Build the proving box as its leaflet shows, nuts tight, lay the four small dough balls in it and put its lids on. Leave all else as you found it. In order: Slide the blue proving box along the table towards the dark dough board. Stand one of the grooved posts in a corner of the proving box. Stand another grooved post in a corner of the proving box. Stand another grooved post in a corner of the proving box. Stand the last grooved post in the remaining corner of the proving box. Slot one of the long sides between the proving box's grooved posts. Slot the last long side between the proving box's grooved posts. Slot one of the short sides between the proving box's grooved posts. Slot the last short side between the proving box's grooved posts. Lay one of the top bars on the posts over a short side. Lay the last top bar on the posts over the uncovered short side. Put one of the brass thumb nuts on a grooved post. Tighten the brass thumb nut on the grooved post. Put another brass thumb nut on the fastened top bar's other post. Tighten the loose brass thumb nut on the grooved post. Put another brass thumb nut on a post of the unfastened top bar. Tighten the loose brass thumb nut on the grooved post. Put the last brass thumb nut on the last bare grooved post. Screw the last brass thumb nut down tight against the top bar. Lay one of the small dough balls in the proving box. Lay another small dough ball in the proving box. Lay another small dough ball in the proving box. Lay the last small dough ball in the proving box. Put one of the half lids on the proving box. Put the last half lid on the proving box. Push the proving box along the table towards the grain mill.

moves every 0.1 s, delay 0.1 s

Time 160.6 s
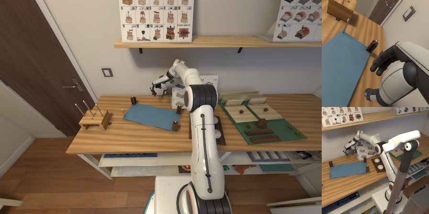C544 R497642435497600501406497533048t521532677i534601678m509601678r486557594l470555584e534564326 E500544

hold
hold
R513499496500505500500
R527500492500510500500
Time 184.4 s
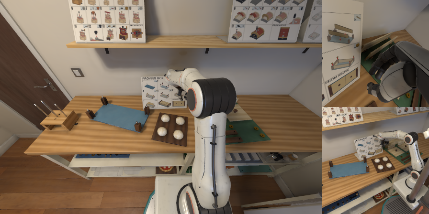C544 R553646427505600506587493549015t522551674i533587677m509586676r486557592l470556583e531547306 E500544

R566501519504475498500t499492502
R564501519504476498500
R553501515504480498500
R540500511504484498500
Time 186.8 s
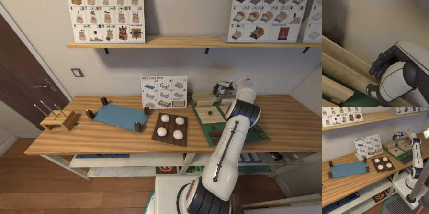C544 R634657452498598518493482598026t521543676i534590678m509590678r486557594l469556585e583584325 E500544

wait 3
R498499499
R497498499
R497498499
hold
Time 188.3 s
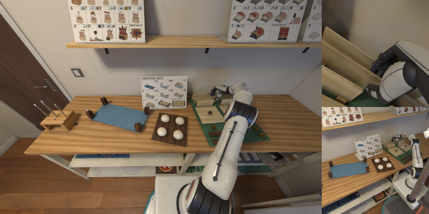C544 R632668453498598520491480598026t521543676i534590678m509590678r486557594l469556585e583587326 E500544

hold
Rt500502500i500499500m500497500
Rt500504500i500496500m500495500
Rm500495500
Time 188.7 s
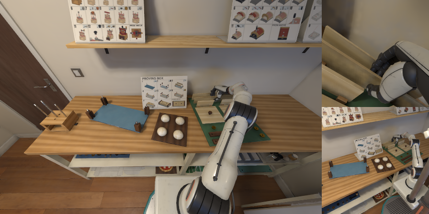C544 R632668454498598520492480598024t521544676i534589678m509588678r486557594l469556585e583588326 E500544

Rt500504500i500496500m500495500
Rt500503500i500496500m500495500
Rt500503501i500496501m500495500
Rt500503500i500496500m500495499
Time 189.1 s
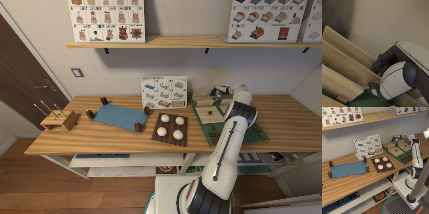C544 R632668454498598520492480598013t522549676i534584678m509582678r486557594l469556585e583588326 E500544

Rt500504500i500495500m500495500
Rt500505500i500494500m500495500
Rt499500500i500495500m500501500
Ri500494499m500501499
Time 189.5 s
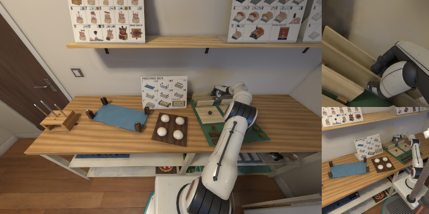C544 R632668454498598520491480598006t522551677i534578679m509578679r486557594l469556585e583588326 E500544

Rt500508498i499497499m500495498r500500499l501500499
Rt501516495i498496498m500492497r500500496l501500496
Rt502521493i498494497m499490496
Ri498493497r500500496l501501496
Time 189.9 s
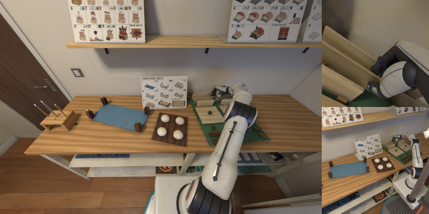C544 R632668454498598520492480598004t521552677i533577678m509577678r486557591l470556582e583587326 E500544

Ri499492497r500500496l501501496
Rt502518494r500501496
Rr500501496l500501497
Ri498492497r500501496l500501497
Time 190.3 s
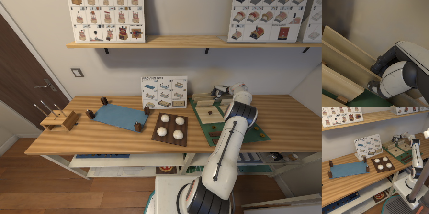C544 R632668454498598520491480598003t521553677i534577678m509577678r486557586l470557578e583588326 E500544

R499496499
R499485498r500501496l500501497
R499472496
R499459494
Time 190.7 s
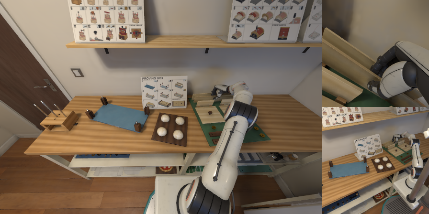C544 R632665453498598520491480598003t521553677i534577678m509577678r486558582l469558574e583587326 E500544

R496455492r499502499l500501498
R483459487498501500500
R467466483496502500500
R449477485495502500500r500502499
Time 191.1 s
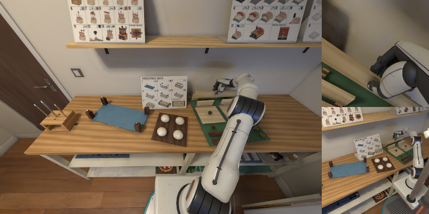C544 R628648449498598519493481598003t521553677i534577678m509576678r486560580l469559572e580576322 E500544

R437488490493502499500
R431495494491503499500
R429495495491503500500
R431495494493503500500
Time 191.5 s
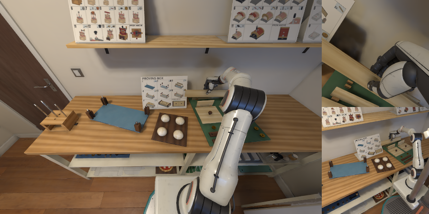C544 R602643446499600510497490599003t521553677i534577678m509576678r486561579l469559572e566560316 E500544

R430495494494503499500
R430495494495503499500
R431496494496503500500
R432496493498503500500
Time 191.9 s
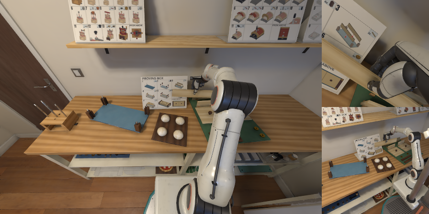C544 R573642444500600502502498600003t521553677i534577678m509576678r486561579l469559572e552553312 E500544

R432496493499503500500
R433495493499503500500
R433495493499503501500
R433496493499503501500
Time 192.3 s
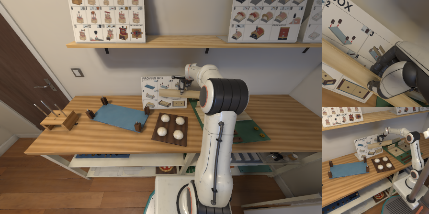C544 R543640442500600501507499600003t521553677i534577678m509576678r486561579l469559572e541548308 E500544

R433495493500503500500
R434496493500503500500
R432496492500503501500
R434496492501503500500
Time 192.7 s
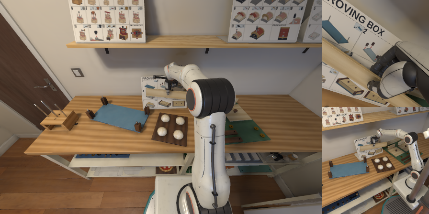C544 R514639440500600501512499599003t521553677i534577678m509576678r486561579l469559572e531547307 E500544

R434495492503503500500m499490495
R434495492505503500500
R434496492507503499500
R433496492508503499500
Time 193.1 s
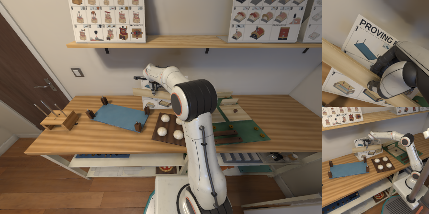C544 R485638437501600506518494598003t521553677i534577678m508576678r486561579l469559572e521549306 E500544

R434496491509503499500
R434496490511503498500
R432496490512503498500
R432497490511503498500
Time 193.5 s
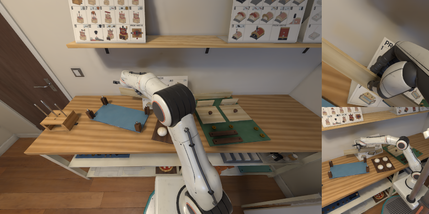C544 R455636435505598520522479595003t521553677i534577678m508576678r486561579l469559572e508553306 E500544

R433497491511503498500
R433497491512503498500
R435497490512503498500
R440498491511503498500
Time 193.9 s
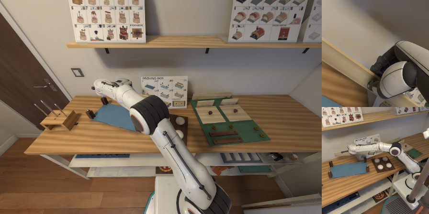C544 R426635433510593536526463589003t521553677i534577678m508576678r486561579l469559572e491564307 E500544

R447500493509503498500
R463505495507502499500
R479508497
R493506499502499500500
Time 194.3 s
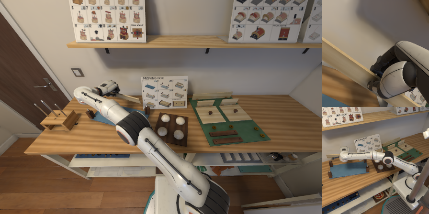C544 R406636431514588546528452583003t521552677i534577678m508576678r486561579l469559572e475583308 E500544

hold
R501499499
hold
hold
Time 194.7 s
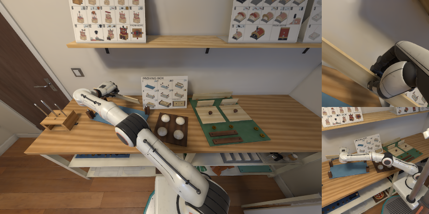C544 R405637431514587547528451583003t521552677i534577678m508576678r486561579l469559572e473586309 E500544

hold
hold
R502498498501501500500
R504498498
R504498499500500500500
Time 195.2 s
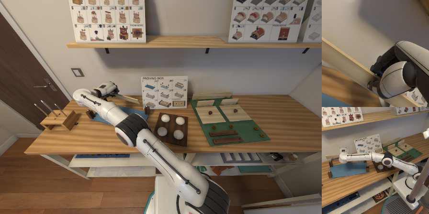C544 R405637431514587547528451582003t521552677i534577678m508576678r486561579l469559572e473586308 E500544

hold
hold
R501498498
R502498498
R509499497500499499500
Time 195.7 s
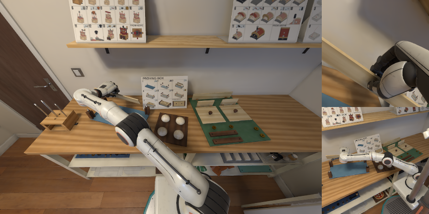C544 R406637431514587547528451582003t521552677i534577678m508576678r486561579l469559572e474586308 E500544

R518501495499498498500
R522505494499497497500
R521509494
R513515496499499499500
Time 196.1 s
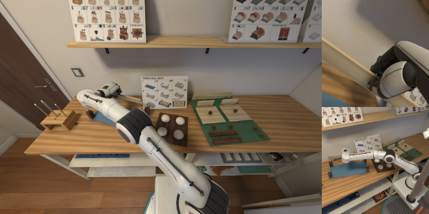C544 R410638430515587547525451583003t521552677i534577678m508576678r486561579l469559572e478577307 E500544

R506518498
R502515499500500499500
R501510498
R500504497
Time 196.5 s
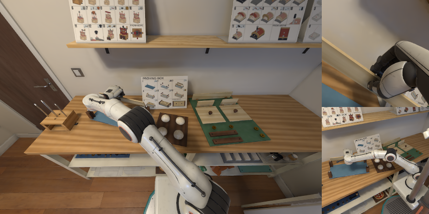C544 R415646429516587547523451584003t521552677i534577678m508576678r486561579l469559572e479576307 E500544

R500502496
R500502496
R500501496
R501501496
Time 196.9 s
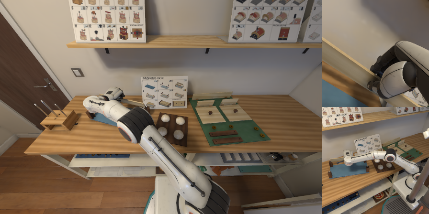C544 R414648428516587547523451584003t521552677i534577678m508576678r486561579l469559572e478576307 E500544

R501500497
R501500498498500501500
R502499500495500502500
R504498505490500503500
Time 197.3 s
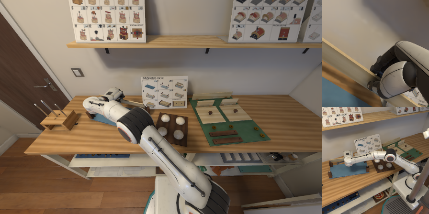C544 R414649427516587546523452585003t521552677i534577678m508576677r486561579l469559572e478576306 E500544

R504497509486500504500
R505498511484500505500
R505499511484500505500
R505499510485500505500
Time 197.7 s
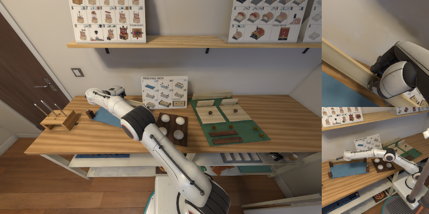C544 R415650430511595529525469592003t521552677i534577678m508576677r486561579l469559572e480579311 E500544

R504501508487500504500
R503500505492500503500
Rt501518494m500490495
hold
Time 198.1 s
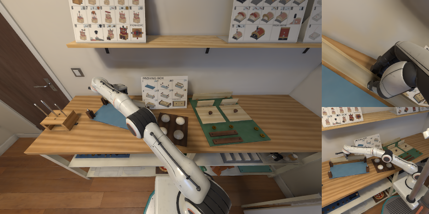C544 R416651433505599511526488596003t521552677i534577678m508576677r486561579l469559572e481588318 E500544

hold
R502499499500500501500
R502502500498500502500
R502507500
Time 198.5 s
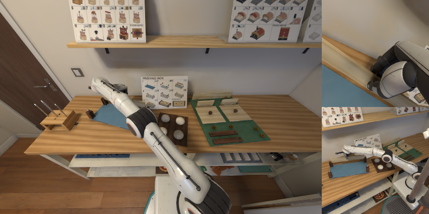C544 R416651433505599510527489596003t522552677i534577678m509576677r486561579l469559572e481587318 E500544

R502512499
R501508498
hold
hold
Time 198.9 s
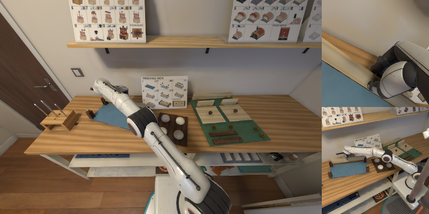C544 R416655433503600509527491596003t522552677i534577678m509576677r486561579l469559572e481588318 E500544

hold
hold
R502500500
R502502500499500500500
R502508499
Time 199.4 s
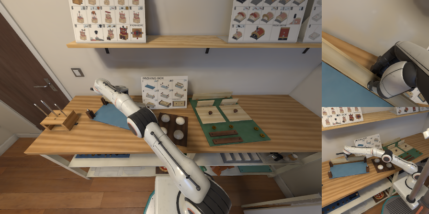C544 R416655433503600509527491596003t522552677i534577678m509576677r486561579l469559572e481588318 E500544

R501515499
R501519499
R502519499
R503516498
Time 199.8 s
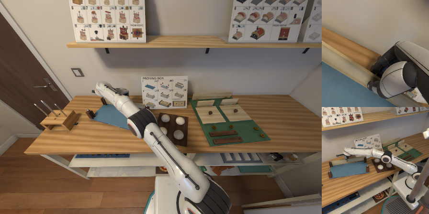C544 R416662433503600508527492596003t522552677i534577678m509576677r486561579l469559572e481591319 E500544

R501510499
R502504498
hold
R501498499
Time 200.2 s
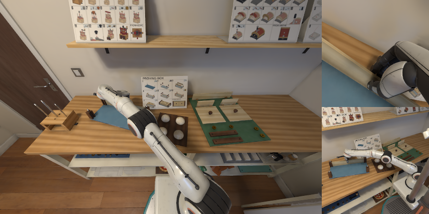C544 R416666433503600508527492596003t522552677i534577678m509576677r486561579l469559572e481591319 E500544

hold
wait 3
R501498498
hold
hold
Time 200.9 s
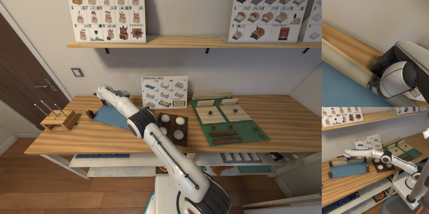C544 R416666433503600508527492596003t522552677i534577678m509576677r486561579l469559572e481591319 E500544

hold
Rt500517494i498493497
Rt500508498i499497499m500495498
Rt501500500i501500500m500501500
Rt500499500i500501500
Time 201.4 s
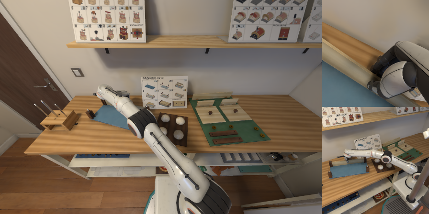C544 R416666433503600508527492596004t522552677i533577678m509576678r486561579l469559572e481591319 E500544

Rt500499500i500502500m500502500
Rt500498500i499502500m500502500
R501499499t500497500i500503500m500503500
Rt500492500i500509500m500510500r500500504l500499502
Ri500511500m500512500r500496508l501497508
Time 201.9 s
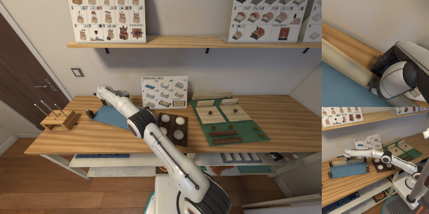C544 R416666433503600508527492596012t522548677i533581678m509580678r486561579l469559572e480591319 E500544

Rr500498505l501498505
Rr500498508l501498508
Rr500499507l501499506
hold
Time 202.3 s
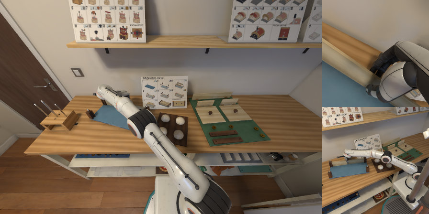C544 R416666433503600508527492596028t522542677i533591678m509591678r486558589l469556581e480591319 E500544

hold
R501496499r500500501l500500501
R501487498
R502475497
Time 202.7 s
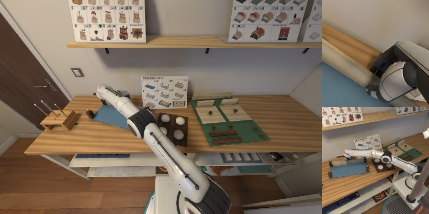C544 R416666433503600508527492596028t522542677i533591678m509591678r486558593l470556584e480591319 E500544

R508465488
R515462478
R521467470
R524474466
